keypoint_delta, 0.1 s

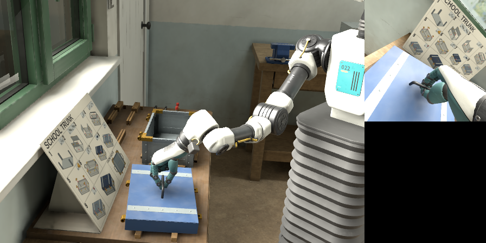R -26 661 1100, 1 100 0, -100 1 7, 0, tips 15 44 122, 23 54 125, 5 52 123, -10 41 58, -21 41 53. Base. Camera 765, 2 38 92, 100 -4 0

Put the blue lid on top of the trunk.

R500496500499500501499500501t503515494i498490496m500494497r499501498l500501498 B500500500
